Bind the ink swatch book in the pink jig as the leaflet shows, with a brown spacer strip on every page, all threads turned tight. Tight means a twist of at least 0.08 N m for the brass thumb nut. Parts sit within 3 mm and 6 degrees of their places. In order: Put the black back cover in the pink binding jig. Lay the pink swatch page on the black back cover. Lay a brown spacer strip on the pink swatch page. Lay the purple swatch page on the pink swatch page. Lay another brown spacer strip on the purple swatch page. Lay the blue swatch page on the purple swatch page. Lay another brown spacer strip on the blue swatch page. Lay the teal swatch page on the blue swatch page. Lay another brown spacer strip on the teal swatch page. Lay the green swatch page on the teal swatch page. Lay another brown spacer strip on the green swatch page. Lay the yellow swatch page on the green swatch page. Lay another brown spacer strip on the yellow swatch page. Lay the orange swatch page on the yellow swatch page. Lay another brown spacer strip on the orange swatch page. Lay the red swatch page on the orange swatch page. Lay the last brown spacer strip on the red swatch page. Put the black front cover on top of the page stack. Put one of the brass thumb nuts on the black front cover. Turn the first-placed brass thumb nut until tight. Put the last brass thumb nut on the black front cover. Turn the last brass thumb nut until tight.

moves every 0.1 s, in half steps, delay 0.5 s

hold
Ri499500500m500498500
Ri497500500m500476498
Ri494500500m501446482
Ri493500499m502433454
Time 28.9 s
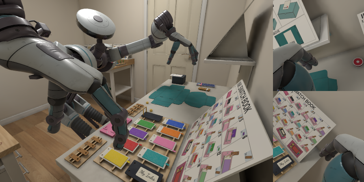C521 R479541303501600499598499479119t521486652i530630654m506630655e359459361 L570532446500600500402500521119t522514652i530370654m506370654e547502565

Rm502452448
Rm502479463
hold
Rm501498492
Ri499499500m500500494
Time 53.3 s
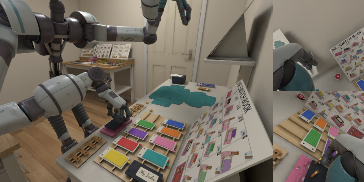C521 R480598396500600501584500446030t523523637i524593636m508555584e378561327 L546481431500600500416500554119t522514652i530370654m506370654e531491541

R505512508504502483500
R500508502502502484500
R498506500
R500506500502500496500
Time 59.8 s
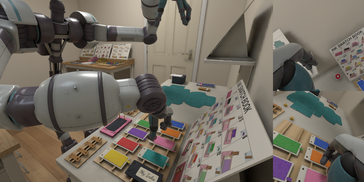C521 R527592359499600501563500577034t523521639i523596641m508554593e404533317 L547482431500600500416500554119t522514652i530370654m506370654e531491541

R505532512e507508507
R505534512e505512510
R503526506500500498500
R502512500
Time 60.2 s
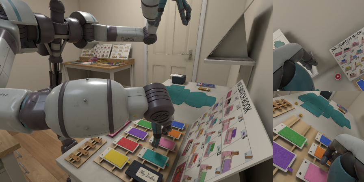C521 R528596358500600500554500584034t523521639i523596641m508554593e407534319 L546481431500600500416500554119t522514652i530370654m506370654e531491541

R498508500
R498508500
Rt500499500i500499500
hold
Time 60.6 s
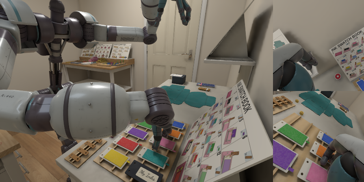C521 R529601360499600500554500584034t523521639i523596641m508554593e409536320 L546482431500600500416500554119t522514652i530370654m506370654e531492541

hold
R498506500t501502497i501498497
R498504500t501505495i501495495
hold
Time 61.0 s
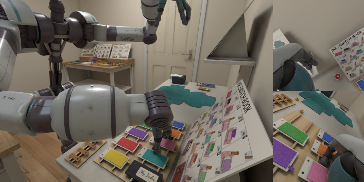C521 R529602360501600500554500584034t523521639i523596640m508554593e408537321 L546481431500600500416500554119t522514652i530370654m506370654e531491541

Rt500500501i500500501
R500498500t500500502i500498501m500500499
R500498500t500501502i500497501m500500496
R500498500t500503500i500496499
R500498500m500500496
R500498500t500503499m500500496
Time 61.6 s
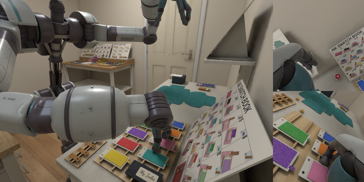C521 R529603360500600500554500584029t524524634i524593636m508554593e408537321 L546482431500600500416500554119t522514652i530370654m506370654e531491541

R500498500
R500498500i500499499m500500497
hold
Ri500499499
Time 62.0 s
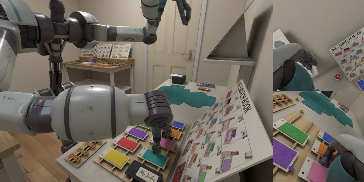C521 R529602360500600500554500584029t524523637i524592637m508554589e408537321 L546481431500600500416500554119t522514652i530370654m506370654e531491541

R500500498
hold
hold
R500502500
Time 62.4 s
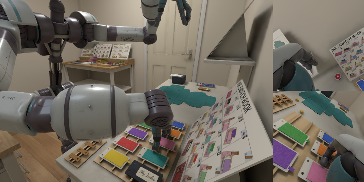C521 R529602360500600500554500584027t524525636i524591637m508554585e408537321 L546481431500600500416500554119t522514652i530370654m506370654e531491541

R500504500
hold
R500504502
Rt501501499
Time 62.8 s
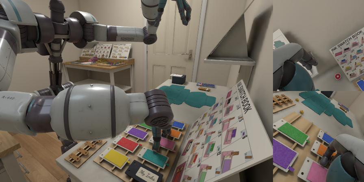C521 R529602360500600500554500584027t524525636i524591636m508554584e408536321 L546481431500600500416500554119t522514652i530370654m506370654e531491541

R500502500
hold
R500500500t501502498i501497498
R500498500t501503498
Rt500505498i500495499
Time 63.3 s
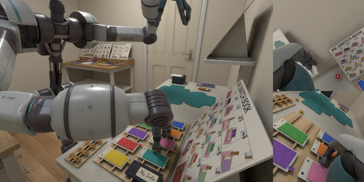C521 R529602360500600500554500584027t524525635i524591636m508554584e408537321 L546481431500600500416500554119t522514652i530370654m506370654e531491541

R500498500
hold
hold
hold
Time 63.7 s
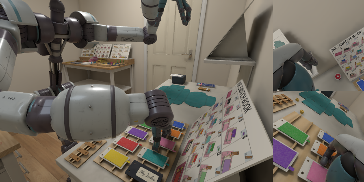C521 R529602360500600500554500584027t524525635i525591636m508554584e408537321 L547482431500600500416500554119t522514652i530370654m506370654e531491541

R500494500
R500484500500502500500
R496466502500516500500
R489452507500532502500
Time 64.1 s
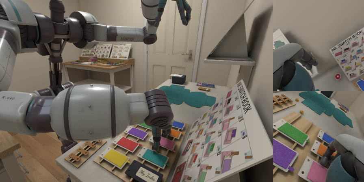C521 R529602360500600500554500584027t524525634i524591636m508554584e408537321 L546481431500600500416500554119t522514652i530370654m506370654e531491541

R470446517498544500500
R449452529498550500500e430472459
R433468539498554500500
R428484541500556500500
R426498545500556500500
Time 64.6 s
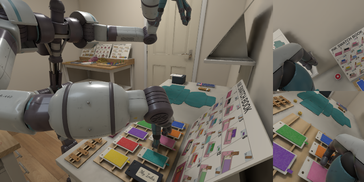C521 R529598360500600500558500582027t524525634i524591636m508554584e407535319 L547482431500600500416500554119t522514652i530370654m506370654e531491541

R428498543500554500500
R428498543500554500500
R428500543498556500500
R428502543498556500500
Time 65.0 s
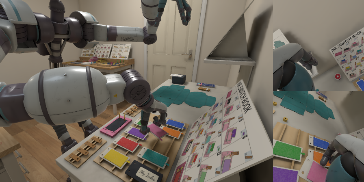C521 R520588365500600498583502556027t524525634i524591636m508554584e394530312 L546481431500600499416500554119t522514652i530370654m506370654e531491541

R428500543498556500500e486542519
R428502543498554502500e498542522
R432502543496552502500e509546529
R439504536496548502500
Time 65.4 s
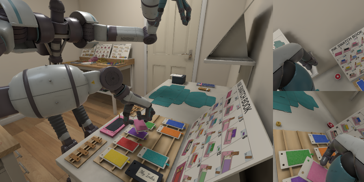C521 R504588374499600498598501519027t524525634i524591636m508554584e381535310 L547482431500600500416500554119t522514652i530370654m506370654e531491541

R449504531496542502500
R462510524498530504500
R475514514498520504500
R487512507498512504500
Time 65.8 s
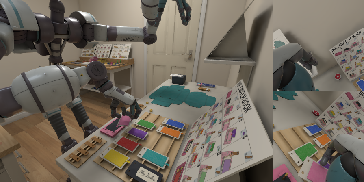C521 R489588383500600498598500479027t524525634i524591636m508554584e376544314 L546481431500600500416500554119t522514652i530370654m506370654e531491541

R494508505498506502500
R498502502498502502500
hold
hold
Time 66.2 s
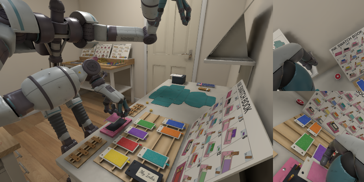C521 R478588390500600498587499451027t524525634i524591636m508554584e377553320 L546482431500600500416500554119t522514652i530370654m506370654e531491541

hold
R507504507498500500500
R513506513498500498500
R511508513
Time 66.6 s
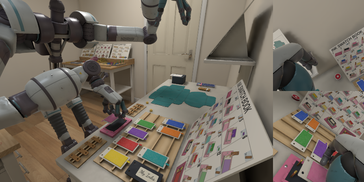C521 R476590391499600497584500446027t524525634i524591636m508554584e378555322 L546481431500600500416500554119t522514652i530370654m506370654e531491541

R507510507e506502501
R502510504
R500508500
R500510500
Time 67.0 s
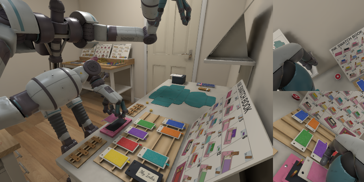C521 R476590391498600497584500446027t524525634i524591636m508554584e379556323 L546481431500600500416500554119t522514652i530370654m506370654e531491541

R500510500
R500506500
R500502500
hold
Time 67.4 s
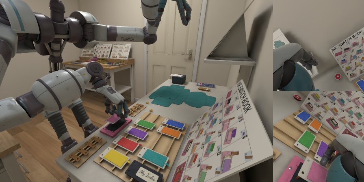C521 R478592393499600496584499446027t524525634i524591636m508554584e381557324 L547482431500600500416500554119t522514652i530370654m506370654e531491541

hold
R500502500500500498500
R500506500
R498510498
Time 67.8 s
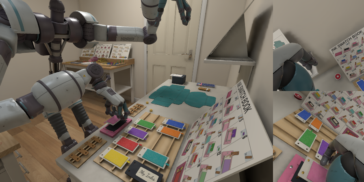C521 R478594393499600496584499446027t524525634i524591636m508554584e380557324 L546482431500600500416500554119t522514652i530370654m506370654e531491541

R498512498
R500512500t501504499i501495497
R500498500
hold
hold
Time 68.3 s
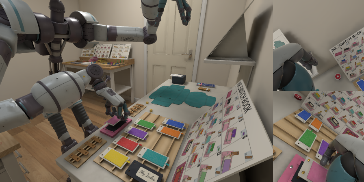C521 R478594393500600496584498446027t524525634i524591636m508554584e380558324 L546482431500600500416500554119t522514652i530370654m506370654e531491541

hold
hold
hold
R498500498
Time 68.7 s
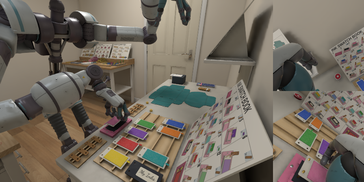C521 R478595393500600496584498446027t525525634i525591635m508554584e379558325 L546482431500600500416500554119t522514652i530370654m506370654e531491541

R498502498
hold
hold
R500500502
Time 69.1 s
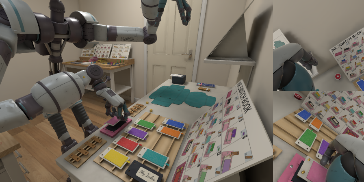C521 R478595393500600496584498446027t525525634i525590635m508554584e379558325 L546481431500600500416500554119t522514652i530370654m506370654e531491541

R498500502
hold
R500500500
hold
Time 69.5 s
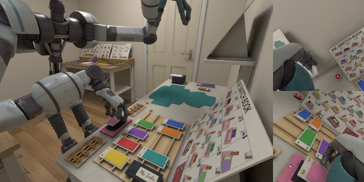C521 R478595393500600496584498446026t525525634i525590634m508554584e379558324 L546481431500600500416500554119t522514652i530370654m506370654e531491541

R500500500500498500500
hold
hold
hold
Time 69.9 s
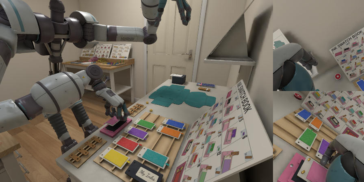C521 R478595393500600496584498446026t525525634i525590634m508554584e379558325 L546482431500600500416500554119t522514652i530370654m506370654e531491541

R500504500
R502508498500502500500
R502512498
R500510500
R500510500
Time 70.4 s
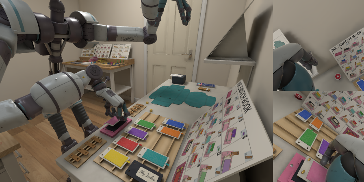C521 R478595393500600496584498446026t525525634i525590634m508554584e379558324 L546481431500600500416500554119t522514652i530370654m506370654e531491541

R500510500
R500510500
R500510500
R500510500
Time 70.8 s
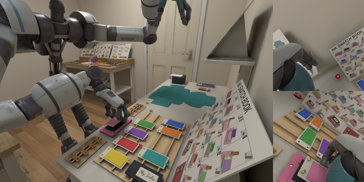C521 R478596393500600496584498445026t525525634i525590634m508554584e378558325 L546482431500600500416500554119t522514652i530370654m506370654e531491541

R500510500
R500510500
R500510500
hold
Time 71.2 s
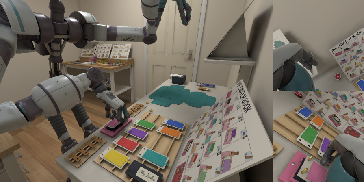C521 R478598393500600496584498446026t525525634i525590634m508554584e378559325 L546481431500600500416500554119t522514652i530370654m506370654e531491541

R500502500
hold
hold
Rt499504499i500497500m500500501
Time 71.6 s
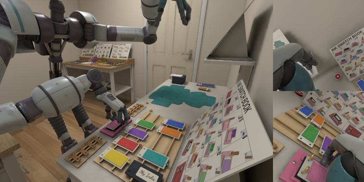C521 R478601393500600496584498446026t525525634i525590634m508554584e377560326 L546481431500600500416500554119t522514652i530370654m506370654e531491541

Rt499501502i500500503m500500504
Rt497497504i499504505m500500507
Rt499495504i499505505m500500507
Ri498507504
Rt499495502
R500502500t499495502i500501500
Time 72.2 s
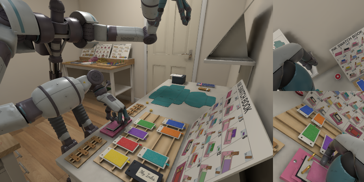C521 R478601393500600496584498446026t525525634i525590634m508554584e377560326 L546481431500600500416500554119t522514652i530370654m506370654e531491541

R498498500t499495502
R498490500t499495502e503492494
R498480500t500497501
R498464496500492500500t501501500
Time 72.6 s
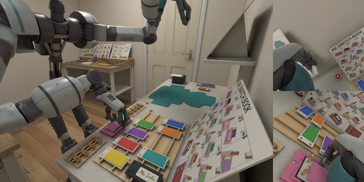C521 R478601393500600496584498446030t523524637i524595640m508554592e377560326 L546481431500600500416500554119t522514652i530370654m506370654e531491541

R495452492500478500500
R487446475502462500500t501502499
R471452455502452502500e422410427
R457464432502446500500e390390424
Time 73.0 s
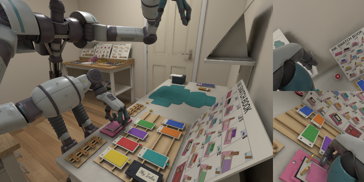C521 R478600393500600496584498446035t522519639i523596640m508554593e377559325 L547482431500600500416500554119t522514652i530370654m506370654e531491541

R450484423504444500500e369384435
R450496419504442502500
R450498417504442502500
R452500420506444501500
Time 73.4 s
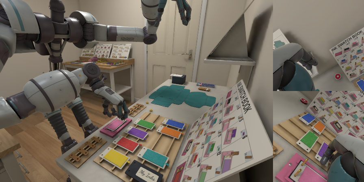C521 R477591391500600496591498459034t523520639i524596640m508554593e374552319 L547482431500600500416500554119t522514652i530370654m506370654e531491541

R454500424506448501500
R459500426504452500500e433422495
R459500430504454500500e449432497
R461500431504454502500
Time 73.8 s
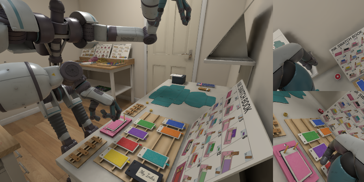C521 R467586376500600496600500498034t523521638i524596640m508554593e351530306 L546481431500600499416500554119t522514652i530370654m506370654e531491541

R461510431502454502500
R461516431502452502500
R466528443502456502500
R478538462504462502500
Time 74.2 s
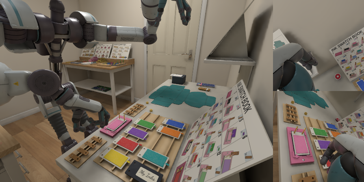C521 R457586361501600497593500536034t523521638i524596640m508554593e332511303 L546482431500600500416500554119t522514652i530370654m506370654e531491541

R488540479502470502500
R495536490500478502500
R498522496500486502500
R500510498
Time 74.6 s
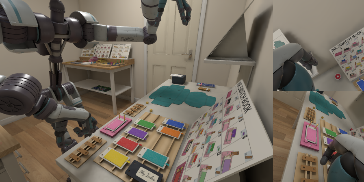C521 R449588347501600498576500565034t523521638i524596640m508554593e325503304 L546481431500600500416500554119t522514652i530370654m506370654e531491541

hold
hold
R504500504498502500500t500501499i500499499
R507502505t501504495i501496495
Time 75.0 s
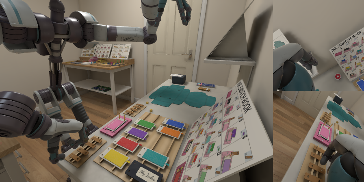C521 R445595341501600500559499581034t523521638i524596640m508554593e327507304 L546482431500600500416500554119t522514652i530370654m506370654e531491541

R506504503t501505495i501495495
R502508502500500502500i501496497
R500508500t500502499i500496499
R500508500t500501500i501495500
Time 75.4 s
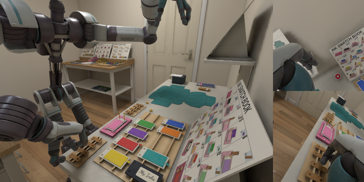C521 R445596341500600500557499582034t523521638i524596640m508554593e328507303 L546481431500600500416500554119t522514652i530370654m506370654e531491541

R500508500t500502500i501495500
R500510500t500504500i500495500
R500508500t500505500i500495500
R500508500t500504500i500495500
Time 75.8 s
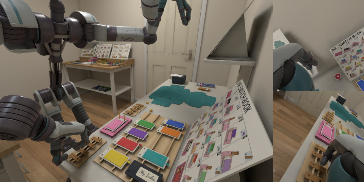C521 R446597342500600500557500582027t524526633i525591635m508554593e330508303 L547482431500600500416500554119t522514652i530370654m506370654e531491541

R500508500t500503500i501495500
R500510500t500503500i501495500
R500508500t500503500i501495500
R500508500t500504500i500495500e502494498
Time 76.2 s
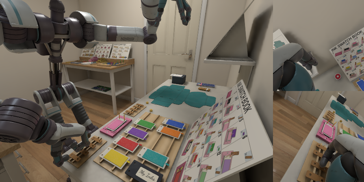C521 R446599342500600500557500582021t524528633i525585635m508554593e330509303 L546481431500600500416500554119t522514652i530370654m506370654e531491541

R500506500t500504500i500495500
R500504500t500504500i500495500
Rt500504500i501495500
R500502500t500504500i501495500
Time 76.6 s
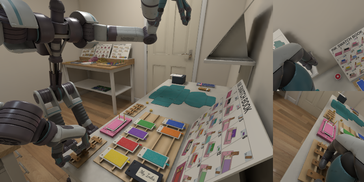C521 R446601342499600500557500582014t524533633i526579635m508554593e331510303 L546481431500600500416500554119t522514652i530370654m506370654e531491541

Rt500504500i501495501
R500500500t500501499i500499500
R498500500t500503498i500498499m500500499
R498498500t501505497i501496497m500499496
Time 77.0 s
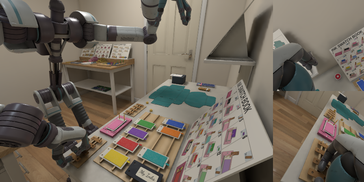C521 R446602342500600500557500582006t524537633i527573635m508554593e331509303 L546482431500600500416500554119t522514652i530370654m506370654e531491541

R500492500t501506497
R502484500t501508497i501493497m500500496
R504466504m500500496
R509450511500502500500m500500496
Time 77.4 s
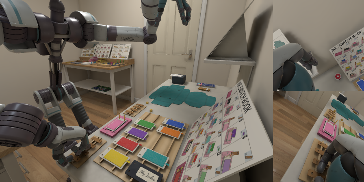C521 R447602342500600500557500582002t524539634i528569636m508554593e331509303 L546481431500600500416500554119t522514652i530370654m506370654e531491541

R523442532m500500496
R538448555
R553466573m500500496
R561486584500502500500e574526493
